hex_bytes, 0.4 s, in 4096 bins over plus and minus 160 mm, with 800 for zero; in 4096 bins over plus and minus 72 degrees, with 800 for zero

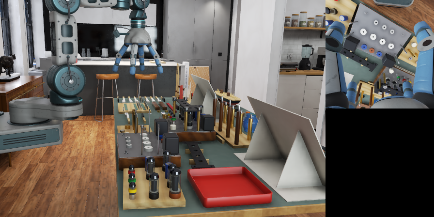R -99 97 1210, 0 100 0, 13 0 99, 160, tips 0 -93 158, 93 0 158, 0 93 158, -93 0 158. Base. Camera 470, 0 21 98, 100 -2 0

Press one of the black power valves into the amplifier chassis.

6E77BA9747FF7F7C09000800800800800800800800800800800800800800800800
